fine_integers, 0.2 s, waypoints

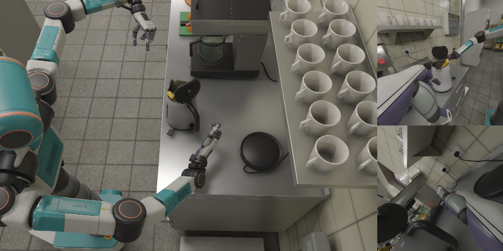R 589 202 149, -33 94 2, 94 33 -4, 0, tips 62 98 78, 23 90 110, 5 95 116, -14 92 112, -33 80 97. L 320 552 245, -21 -53 -82, -82 56 -15, 36, tips 15 -10 122, 15 -85 123, 7 -36 86, -9 -32 78, -18 -33 70. Camera 563 -416 1215, -3 50 -86, 100 2 -2
58891,20235,14919,-9632,-13069,-9328,0,6212,9788,7824,2345,8993,10995,455,9502,11617,-1418,9245,11225,-3333,8028,9697,31994,55174,24497,11735,-23572,5511,3569,1525,-999,12187,1510,-8512,12277,654,-3623,8644,-870,-3179,7845,-1826,-3253,6988

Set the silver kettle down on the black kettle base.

58897,20228,14920,-9659,-13086,-9324,0,6413,9550,7944,2346,8854,10945,451,9319,11579,-1331,8690,11123,-3333,7628,9597,31995,55172,24497,11733,-23573,5511,3558,1514,-930,12193,1490,-8549,12309,650,-3635,8663,-869,-3114,7739,-1808,-3255,7005
